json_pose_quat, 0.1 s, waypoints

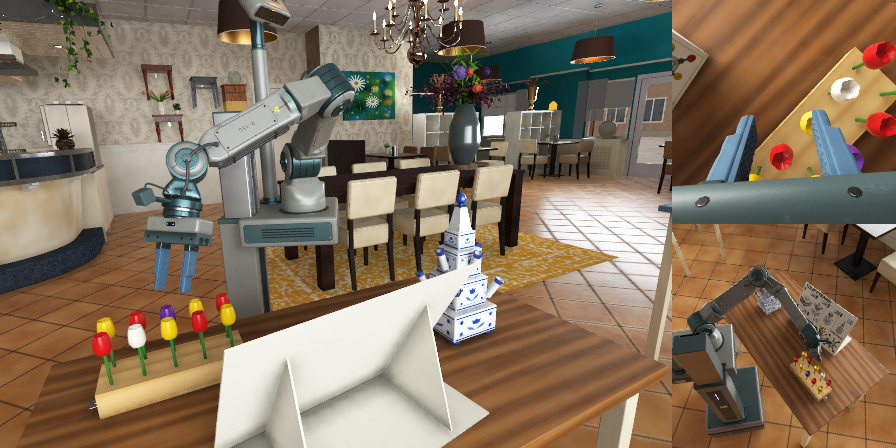R -124 -593 230, -11 -35 -93, -96 28 1, 43. Base. Camera 184 -1215 487, -2 97 -24, 100 1 -4
{"arm": {"position": [-0.124, -0.593, 0.230], "rotation": [0.153, 0.591, -0.784, 0.110], "gripper": 0.043}, "base": [0.000, 0.000, 0.000]}

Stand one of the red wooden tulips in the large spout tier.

{"arm": {"position": [-0.200, -0.610, 0.208], "rotation": [0.161, 0.552, -0.812, 0.101]}, "base": [0.000, 0.000, -0.001]}
